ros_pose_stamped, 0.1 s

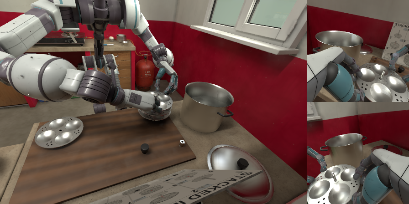R 752 13 109, -40 50 -77, 73 68 7, 32, tips 16 29 153, 34 82 155, 8 81 153. L 649 155 106, 38 -55 -74, -87 -49 -8, 31, tips 20 -31 153, 33 -82 155, 8 -82 154. Base. Camera 1163 -236 480, -68 45 -58, 50 86 8
right_pose: {position: {x: 0.7521, y: 0.0133, z: 0.1089}, orientation: {x: -0.364, y: -0.868, z: -0.162, w: 0.296}}
right_gripper: {position: 0.0321}
right_thumb: {thumb_x: 0.0162, thumb_y: 0.0287, thumb_z: 0.1533}
right_index: {index_x: 0.0340, index_y: 0.0818, index_z: 0.1546}
right_middle: {middle_x: 0.0079, middle_y: 0.0805, middle_z: 0.1534}
left_pose: {position: {x: 0.6486, y: 0.1545, z: 0.1058}, orientation: {x: 0.798, y: -0.483, z: 0.328, w: 0.148}}
left_gripper: {position: 0.0308}
left_thumb: {thumb_x: 0.0202, thumb_y: -0.0310, thumb_z: 0.1528}
left_index: {index_x: 0.0333, index_y: -0.0825, index_z: 0.1548}
left_middle: {middle_x: 0.0084, middle_y: -0.0820, middle_z: 0.1540}
base: {forward: 0.0000, left: 0.0000, turn_left: 0.000}

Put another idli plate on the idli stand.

right_pose: {position: {x: 0.7500, y: 0.0153, z: 0.1090}, orientation: {x: -0.361, y: -0.868, z: -0.163, w: 0.300}}
right_gripper: {position: 0.0311}
right_thumb: {thumb_x: 0.0212, thumb_y: 0.0307, thumb_z: 0.1533}
right_index: {index_x: 0.0340, index_y: 0.0828, index_z: 0.1546}
right_middle: {middle_x: 0.0087, middle_y: 0.0831, middle_z: 0.1548}
left_pose: {position: {x: 0.6476, y: 0.1534, z: 0.1069}, orientation: {x: 0.796, y: -0.484, z: 0.331, w: 0.151}}
left_gripper: {position: 0.0295}
left_thumb: {thumb_x: 0.0216, thumb_y: -0.0329, thumb_z: 0.1528}
left_index: {index_x: 0.0333, index_y: -0.0823, index_z: 0.1548}
left_middle: {middle_x: 0.0091, middle_y: -0.0821, middle_z: 0.1543}
base: {forward: -0.0001, left: 0.0002, turn_left: 0.000}
